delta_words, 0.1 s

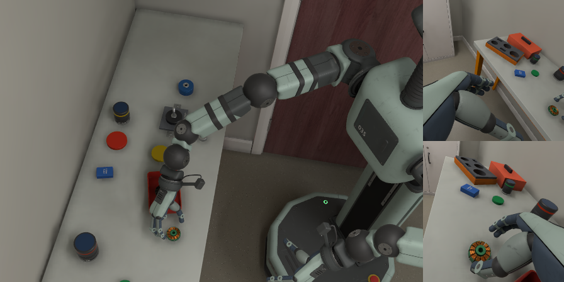R -35 1330 606, 32 88 -35, -75 1 -66, 55, tips 12 5 104, 20 73 105, 5 74 105, -8 34 56. L 227 1177 455, -67 54 51, 39 -34 86, 81, tips 13 10 103, 18 -89 104, 3 -89 105, -11 -90 102. Base. Camera 2233, 5 83 56, 100 -6 0

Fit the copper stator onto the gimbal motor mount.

R down 2 near 1 tipaway 0 open 1t500500500i500500500m500500500r500500500 L right 0 B500500500
